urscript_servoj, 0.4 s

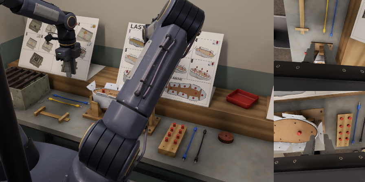R joints -3 40 17 83 -33 67 31, 526 -127 176, 0 0 -100, 1 -100 0, 22. L joints -5 31 -4 89 -20 63 -78, 506 233 187, 0 0 -100, 100 0 0, 22. Torso joints 523. Base. Camera -352 -447 689, 80 35 -49, 40 -91 1
servoj([-0.0482, 0.7047, 0.2955, 1.4546, -0.5746, 1.1735, 0.5479]) # right
rq_move(205) # right
servoj([-0.0898, 0.5333, -0.0688, 1.5458, -0.3554, 1.0992, -1.3686]) # left
rq_move(204) # left
set_torso([0.523])
set_base([0.000, 0.000, 0.0000])

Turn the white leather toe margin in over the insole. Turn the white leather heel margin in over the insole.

servoj([0.0439, 0.7069, 0.2934, 1.5074, -0.6058, 1.1005, 0.5002]) # right
servoj([-0.1714, 0.6755, -0.0555, 1.4995, -0.3648, 1.0405, -1.2429]) # left
set_torso([0.525])
set_base([0.000, 0.000, 0.0001])
